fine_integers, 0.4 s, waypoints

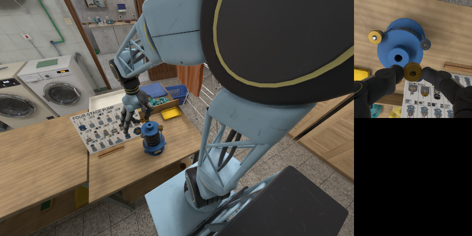R 481 103 1157, 0 -1 -100, -5 100 -1, 24, tips 0 -25 175, 30 101 174, 0 22 178, -30 98 176. Base. Camera 8 163 1631, 58 -35 -73, -51 -86 0
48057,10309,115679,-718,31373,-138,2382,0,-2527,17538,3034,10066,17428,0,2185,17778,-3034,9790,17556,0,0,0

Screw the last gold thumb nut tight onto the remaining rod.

46061,13109,112691,-2773,31362,-94,908,0,-1650,17251,3034,10026,17449,0,723,17257,-3034,9780,17564,-6,1,0
